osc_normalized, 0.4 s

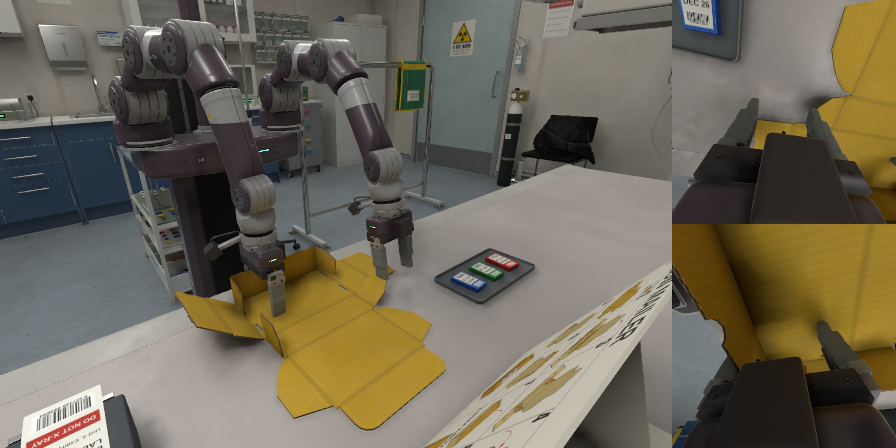R 465 -102 16, -1 0 -100, 100 2 -1, 91. L 581 153 44, 17 2 -99, 4 -100 -2, 69. Base. Camera 1037 -339 428, -74 55 -39, 60 80 -3

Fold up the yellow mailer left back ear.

[-0.001, -0.002, 0.001, 0.000, 0.000, 0.000, -0.92, 0.009, -0.344, 0.074, 0.000, 0.000, 0.000, -0.49, 0.000, 0.000, 0.000]
